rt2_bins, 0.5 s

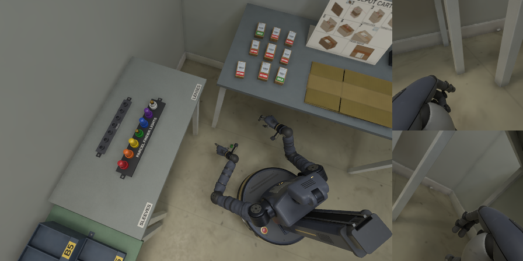R 548 -231 368, 38 3 -93, 92 8 38, 37, tips 15 21 124, 23 73 125, 7 73 125, -9 40 66, -21 39 59. L 590 81 143, 34 -36 -87, -78 -62 -4, 71, tips 15 12 123, 15 -105 124, 6 -43 75, -10 -41 66, -21 -39 60. Base. Camera 325 504 1777, 29 -18 -94, -52 -86 0

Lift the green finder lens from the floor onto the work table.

0 128 128 128 128 128 128 156 128 128 128 128 128 128 128 128 128 128 128 128 128 128 128 113 63 82 94 109 163 66 128 128 128 128 128 128 128 128 128 128 128 128 128 128 128 128 128 128
